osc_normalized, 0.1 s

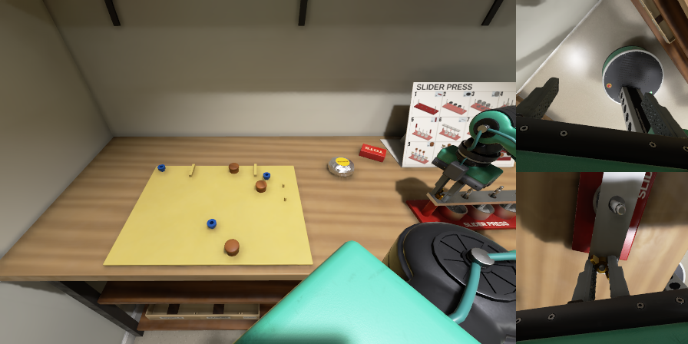R 130 -683 101, 1 -1 -100, -97 22 -1, 16. L 349 351 329, 0 0 -100, 0 -100 0, 110. Base. Head -37 42. Camera 117 -51 528, 60 -45 -66, -61 -80 0

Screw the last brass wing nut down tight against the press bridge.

[0.000, 0.000, 0.000, 0.005, -0.004, -0.234, 0.85, 0.000, 0.000, 0.000, 0.000, 0.000, 0.000, -1.00, 0.000, 0.000, 0.000, 0.000, 0.000]
